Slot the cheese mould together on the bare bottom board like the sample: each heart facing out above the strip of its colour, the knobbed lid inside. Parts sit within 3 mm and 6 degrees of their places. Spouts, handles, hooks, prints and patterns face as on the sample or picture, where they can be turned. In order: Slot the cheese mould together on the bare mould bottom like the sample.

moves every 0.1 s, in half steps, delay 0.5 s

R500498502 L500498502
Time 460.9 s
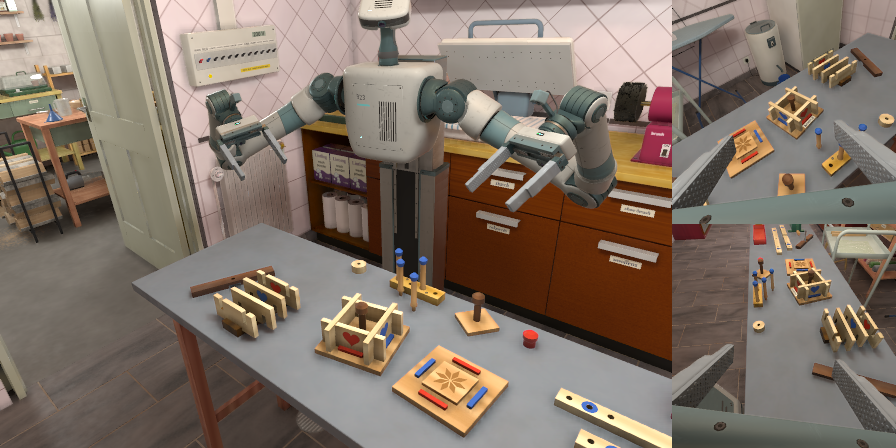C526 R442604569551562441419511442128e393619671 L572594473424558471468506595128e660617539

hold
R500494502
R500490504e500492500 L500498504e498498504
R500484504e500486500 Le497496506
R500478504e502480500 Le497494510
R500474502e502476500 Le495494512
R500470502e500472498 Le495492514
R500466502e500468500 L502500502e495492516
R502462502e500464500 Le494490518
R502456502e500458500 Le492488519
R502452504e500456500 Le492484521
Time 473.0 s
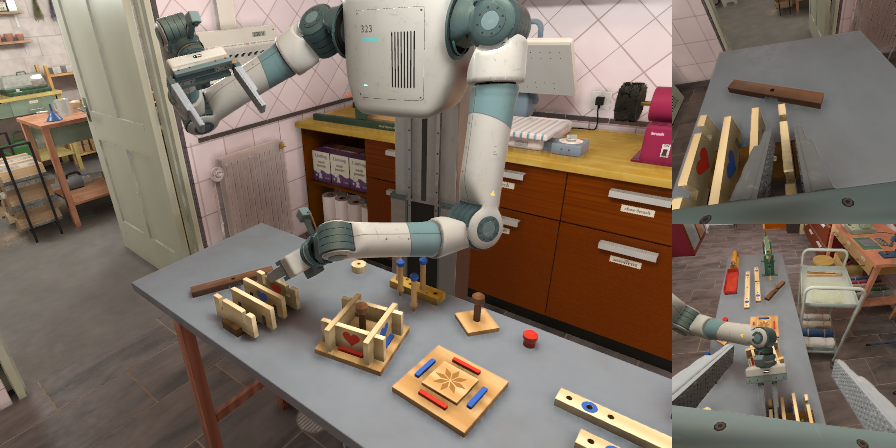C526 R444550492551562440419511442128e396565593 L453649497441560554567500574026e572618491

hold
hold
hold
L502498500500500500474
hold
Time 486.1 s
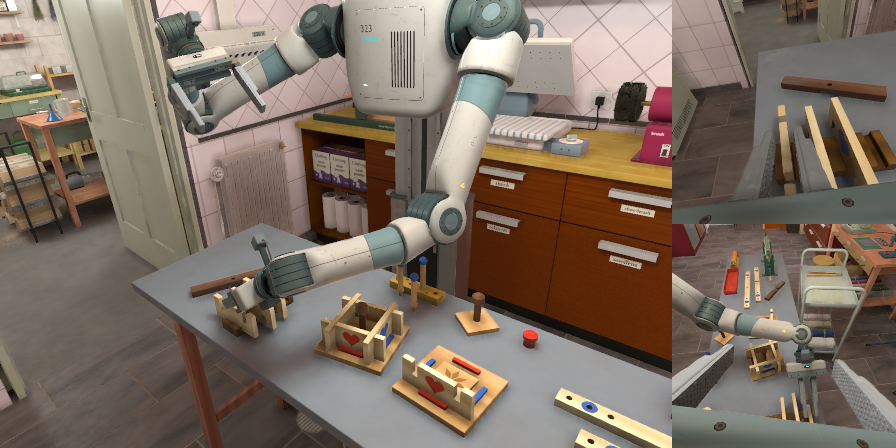C526 R444550492551562440419511442128e396565593 L430649473439556556567500574024e547605476

hold
hold
hold
L504498502500500500476
hold
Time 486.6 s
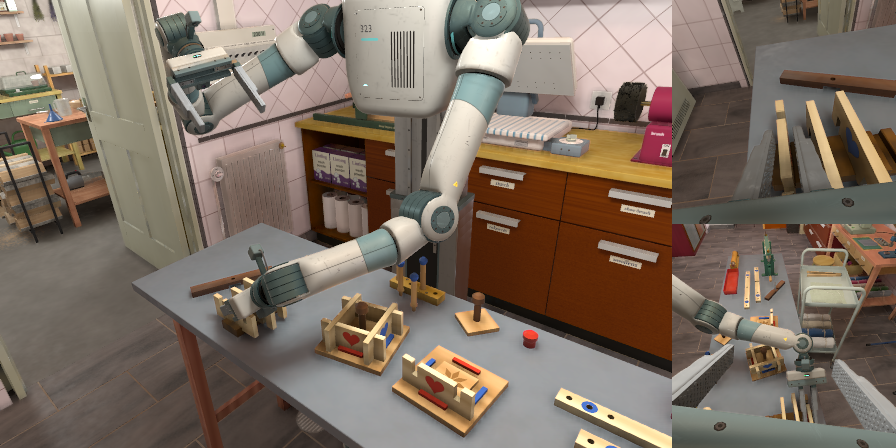C526 R444550492551562440419511442128e396565593 L427656476439556556567500574024e543604478

hold
L502498500
hold
hold
L504488500
L504474500e500502502
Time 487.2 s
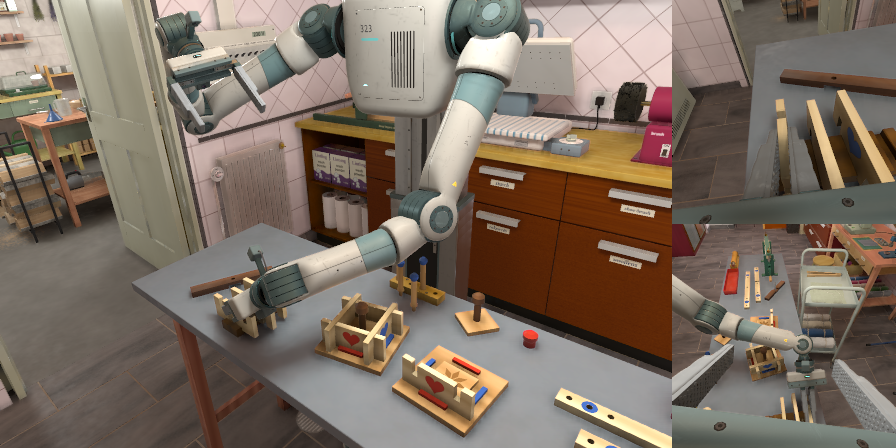C526 R444550492551562440419511442128e396565593 L427656476439556556567500574011e543604478

L504452500e502502500
L504434500
L508412501
L516398496
L546400484
L577412471e557510473
L608438460e577516473
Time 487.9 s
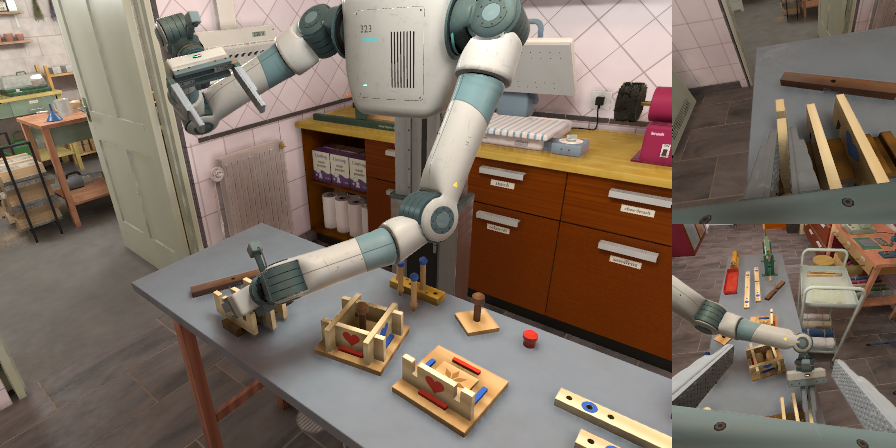C526 R444550492551562440419512442128e396565593 L427653476439556555567500574011e544605478

L623458455e589516474
L629478452502504500500e595514473
L631490452e597510475
L633496452e599506477
L633498452e600502479
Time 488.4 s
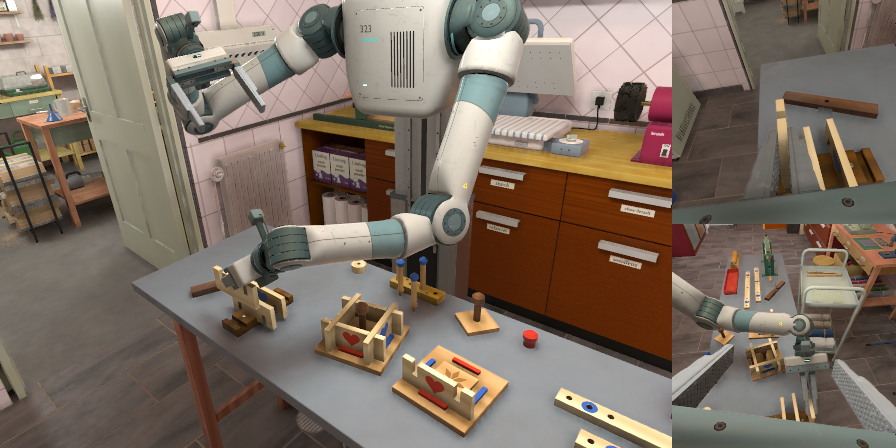C526 R444550492551562440419512442128e396565593 L435633473439557555567500574011e554607474

L633498452500502500500e600498479
L633498452500504500500e598496481
L631500450e596492481
L631500452e594488483
L631500452e594484485
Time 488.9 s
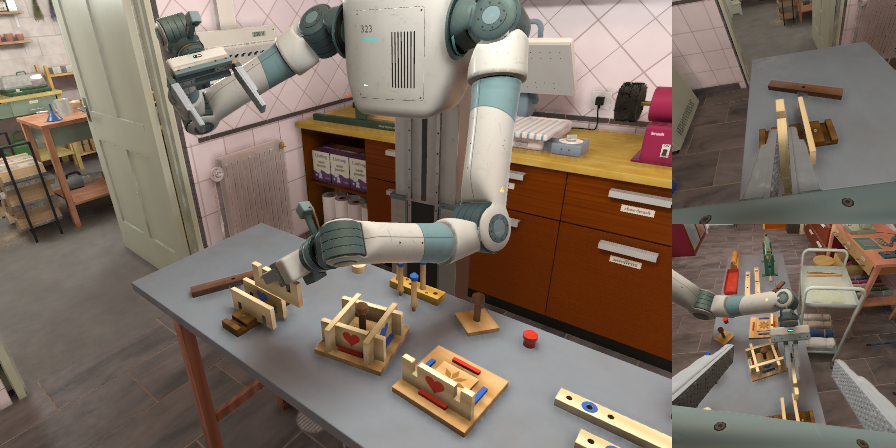C526 R444550492551562440419511442128e396565593 L459629464439556556568500574011e571609470

L631498452500502500500e592480487
L631498452e589476488
L631498452500504500500e586472488
L631498452e583470490
L631500452e579468489
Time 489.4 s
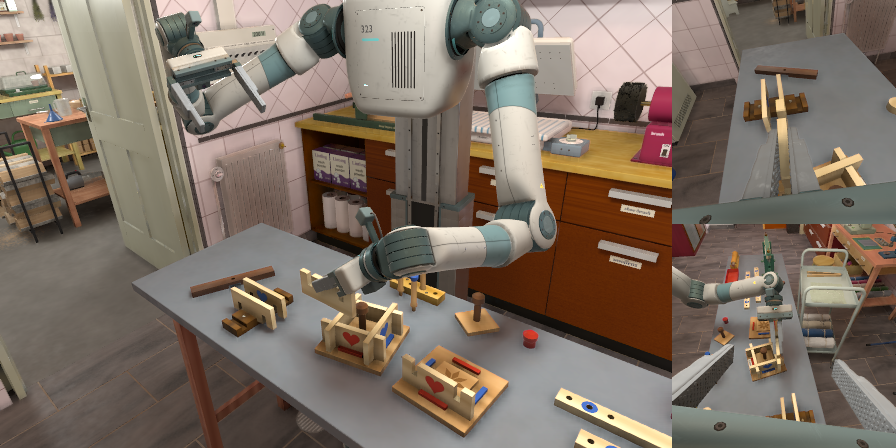C526 R444550492551562440419511442128e395565593 L486629453440557557569500573011e593608466

L631504452e577468491
L629510452500502500500e571466491
L627522454e574458485
L619536457500502500500e568454482
L594558467e546466486
